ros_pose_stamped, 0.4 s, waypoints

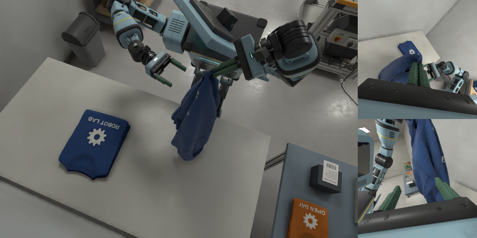R 450 -113 451, 26 97 -1, 97 -26 0, 88. L 531 43 655, 35 -74 -57, -71 -61 36, 3. Base. Camera 945 63 1159, -41 -12 -91, -37 93 4
right_pose: {position: {x: 0.4503, y: -0.1129, z: 0.4512}, orientation: {x: -0.563, y: -0.431, z: -0.558, w: 0.431}}
right_gripper: {position: 0.0880}
left_pose: {position: {x: 0.5315, y: 0.0428, z: 0.6554}, orientation: {x: 0.835, y: -0.295, z: 0.327, w: 0.329}}
left_gripper: {position: 0.0030}
base: {forward: 0.0000, left: 0.0000, turn_left: 0.000}

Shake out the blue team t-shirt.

right_pose: {position: {x: 0.4809, y: -0.0794, z: 0.4422}, orientation: {x: -0.563, y: -0.431, z: -0.558, w: 0.431}}
right_gripper: {position: 0.0940}
left_pose: {position: {x: 0.5313, y: 0.0428, z: 0.6558}, orientation: {x: 0.835, y: -0.295, z: 0.328, w: 0.329}}
left_gripper: {position: 0.0052}
base: {forward: 0.0000, left: 0.0002, turn_left: 0.000}
